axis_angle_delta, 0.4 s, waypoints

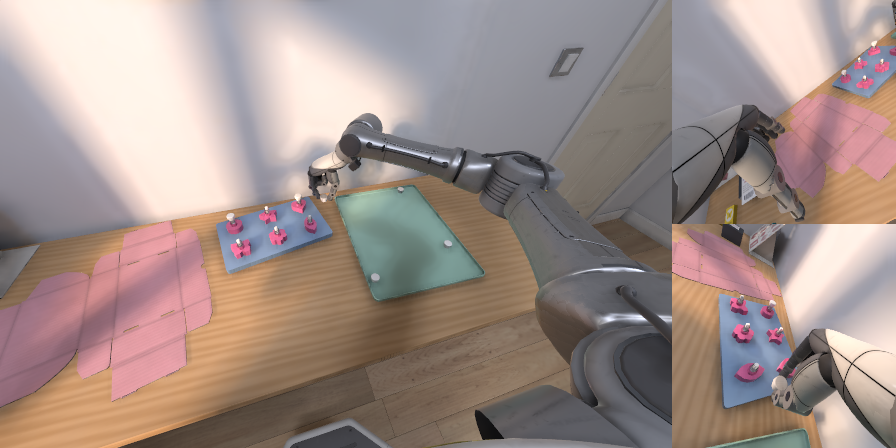R 726 -139 123, -1 0 -100, 49 87 -1, 10, tips 15 32 134, 17 67 135, 7 49 68, -11 46 60. L 380 500 325, 0 0 -100, -100 0 0, 104, tips 9 10 133, 25 -112 135, 7 -113 135, -11 -113 131. Base. Head -15 44. Camera 133 -20 596, 69 -18 -70, -26 -97 0

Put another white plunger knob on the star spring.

right position: 4.4 13.2 -0.8; rotation: 0.24 -0.97 -0.10 0.6; gripper: 0.0; thumb: 0.1 0.8 -0.2; index: 0.1 -0.8 -0.2; middle: 0.0 0.0 0.0; ring: 0.0 0.0 0.0
left position: 0.0 0.0 0.0; rotation: -0.87 0.47 -0.14 0.1
base: 0.0 0.0 0.0
